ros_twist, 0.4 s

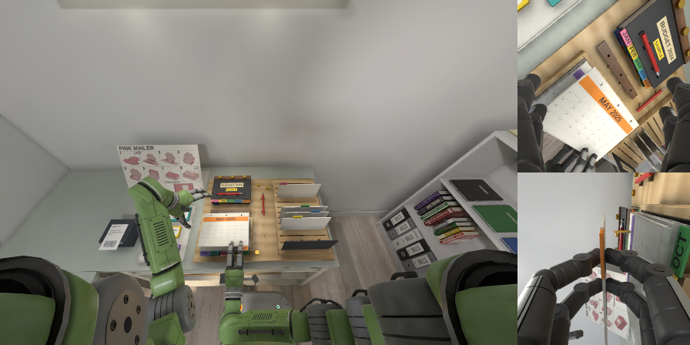R 330 88 126, 100 0 1, 1 -1 -100, 0, tips 19 -6 145, 18 6 146, -18 6 145, -18 -6 145. L 450 254 220, 30 -21 -93, 75 -54 37, 126, tips 18 74 147, 18 -74 147, -18 -74 147, -18 74 147. Base. Camera 108 0 866, 63 -1 -77, -1 -100 0

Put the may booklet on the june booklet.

right_twist: {linear: {x: -0.004, y: 0.000, z: -0.011}, angular: {x: 0.01, y: 0.00, z: 0.00}}
right_gripper: {position: 0.000}
right_thumb: {thumb_x: 0.000, thumb_y: 0.000, thumb_z: 0.000}
right_index: {index_x: 0.000, index_y: 0.000, index_z: 0.000}
right_middle: {middle_x: 0.000, middle_y: 0.000, middle_z: 0.000}
right_ring: {ring_x: 0.000, ring_y: 0.000, ring_z: 0.000}
left_twist: {linear: {x: 0.000, y: 0.000, z: 0.000}, angular: {x: 0.00, y: 0.00, z: 0.00}}
left_gripper: {position: 0.126}
left_thumb: {thumb_x: 0.000, thumb_y: 0.000, thumb_z: 0.000}
left_index: {index_x: 0.000, index_y: 0.000, index_z: 0.000}
left_middle: {middle_x: 0.000, middle_y: 0.000, middle_z: 0.000}
left_ring: {ring_x: 0.000, ring_y: 0.000, ring_z: 0.000}
cmd_vel: {linear: {x: 0.000, y: 0.000}, angular: {z: 0.000}}
